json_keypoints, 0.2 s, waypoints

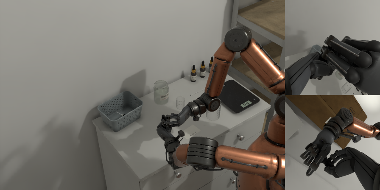R 524 -103 1064, 99 4 -14, -3 99 11, 13, tips 13 26 104, 20 53 104, 5 51 104, -9 36 47. L 511 -153 1018, -17 -99 0, -99 17 0, 0, tips 21 -54 89, 17 -34 56, 2 -30 52, -8 -29 47. Camera 318 1041 2218, 19 -73 -66, -98 -21 -5
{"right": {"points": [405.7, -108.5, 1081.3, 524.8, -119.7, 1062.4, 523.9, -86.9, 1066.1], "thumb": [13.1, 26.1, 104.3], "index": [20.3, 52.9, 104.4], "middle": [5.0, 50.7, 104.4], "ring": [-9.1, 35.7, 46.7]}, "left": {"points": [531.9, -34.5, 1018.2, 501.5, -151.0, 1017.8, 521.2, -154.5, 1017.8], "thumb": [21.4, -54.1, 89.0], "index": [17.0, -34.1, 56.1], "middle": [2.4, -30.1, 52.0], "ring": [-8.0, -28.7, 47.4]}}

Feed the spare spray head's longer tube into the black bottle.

{"right": {"points": [406.5, -110.8, 1080.7, 526.2, -126.5, 1061.4, 524.1, -80.8, 1066.5], "thumb": [13.0, 18.2, 104.5], "index": [20.4, 61.2, 104.8], "middle": [5.0, 59.3, 104.8], "ring": [-9.1, 35.2, 48.6]}, "left": {"points": [531.8, -34.4, 1019.7, 501.7, -151.0, 1018.7, 521.5, -154.3, 1018.8], "thumb": [23.1, -69.6, 74.7], "index": [16.8, -35.5, 48.7], "middle": [2.1, -34.4, 48.3], "ring": [-8.2, -32.2, 43.6]}}
